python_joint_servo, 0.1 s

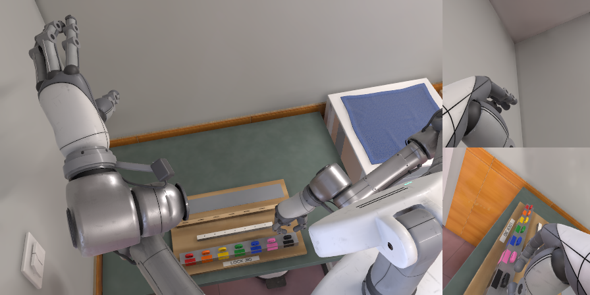R joints 28 73 -76 136 23 -37 33, 406 -206 73, 0 0 -100, 56 83 0, 8, tips 17 33 122, 18 67 124, 6 47 80, -11 43 72. L joints 83 10 15 137 17 -101 37, 506 145 852, 76 -62 -17, -35 -18 -92, 104, tips 9 10 133, 25 -112 135, 6 -113 135, -11 -113 131. Torso joints 810. Base. Camera -7 313 1235, 52 -39 -76, -66 -75 -8
right.servo_j([0.496, 1.273, -1.326, 2.375, 0.399, -0.642, 0.583])
right.gripper.move(0.008)
right.move_thumb(0.017, 0.033, 0.122)
right.move_index(0.018, 0.067, 0.124)
right.move_middle(0.006, 0.047, 0.080)
right.move_ring(-0.011, 0.043, 0.072)
left.servo_j([1.453, 0.171, 0.253, 2.393, 0.302, -1.768, 0.648])
left.gripper.move(0.104)
left.move_thumb(0.009, 0.010, 0.133)
left.move_index(0.025, -0.112, 0.135)
left.move_middle(0.006, -0.113, 0.135)
left.move_ring(-0.011, -0.113, 0.131)
torso.move(0.810)
base.move(0.000, 0.000, 0.000)

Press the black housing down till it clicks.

right.servo_j([0.457, 1.327, -1.265, 2.472, 0.363, -0.715, 0.691])
right.gripper.move(0.021)
right.move_thumb(0.015, 0.023, 0.122)
right.move_index(0.017, 0.079, 0.123)
left.servo_j([1.453, 0.171, 0.254, 2.395, 0.302, -1.770, 0.649])
